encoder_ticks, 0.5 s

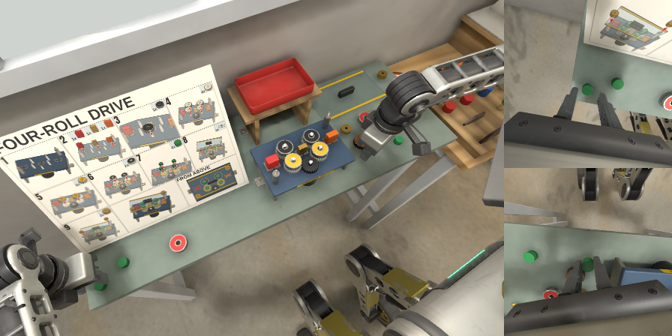R joints 102 43 -100 119 -83 84 63, 370 -138 40, 0 1 -100, -21 98 0, 21. L joints 96 76 -93 70 90 -93 -12, 428 554 44, 1 0 -100, -11 -99 -1, 37. Torso joints 323. Camera 211 267 624, 42 -20 -89, -51 -86 -4
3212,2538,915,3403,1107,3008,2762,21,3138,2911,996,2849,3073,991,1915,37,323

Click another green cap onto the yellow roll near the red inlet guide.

3285,2372,971,3234,1217,3072,2763,0,3136,2911,995,2849,3073,993,1915,37,324
